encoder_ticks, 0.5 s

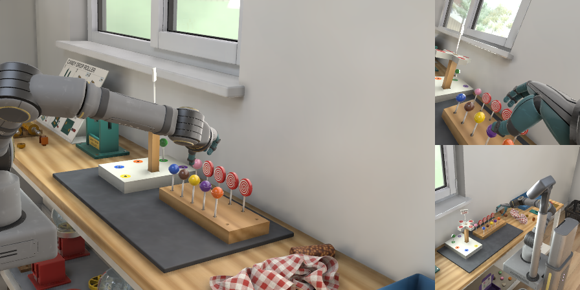R joints -85 -52 -107 96 18 48 -61, 493 -161 192, 19 53 -82, 90 24 37, 41, tips 13 12 105, 18 66 105, 3 66 105. Torso joints 457. Base. Camera -175 -1154 546, 56 78 -26, 82 -57 5
1080,1460,832,3138,2256,2589,1356,41,13,12,105,18,66,105,3,66,105,457,0,0,2048

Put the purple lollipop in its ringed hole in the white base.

1010,1384,781,3109,2220,2538,1323,41,13,13,105,18,66,105,3,67,105,457,0,0,2048
